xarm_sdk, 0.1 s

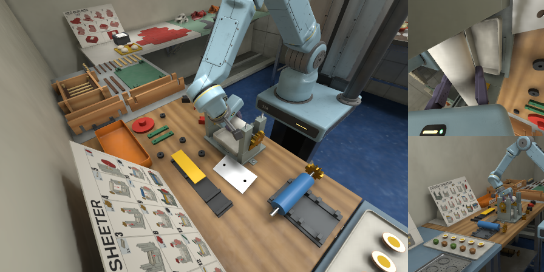R 475 12 113, -48 1 -88, 88 0 -48, 43. Base. Camera 815 343 539, -41 -59 -70, -78 62 -6
arm.set_servo_cartesian([474.5, 12.3, 112.9, -151.4, -0.4, 89.8])
arm.set_gripper_position(508)
base.move(0.0, 0.0, 0.0)

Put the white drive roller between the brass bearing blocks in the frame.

arm.set_servo_cartesian([474.4, 11.8, 98.9, -151.2, -0.4, 89.8])
arm.set_gripper_position(395)
base.move(0.0, -0.1, 0.0)
